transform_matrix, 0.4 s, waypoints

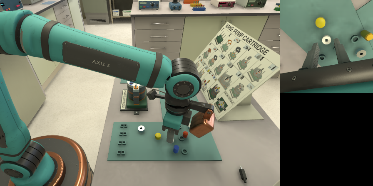R 708 -59 39, 0 0 -100, 38 92 0, 34. Camera 609 -406 496, -1 78 -63, 100 0 -1
matrix: -0.924 0.383 -0.002 0.708 0.383 0.924 0.002 -0.059 0.003 0.001 -1.000 0.039; gripper: 0.034

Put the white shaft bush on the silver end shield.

matrix: -0.924 0.383 -0.002 0.708 0.383 0.924 0.001 -0.058 0.003 0.000 -1.000 0.013
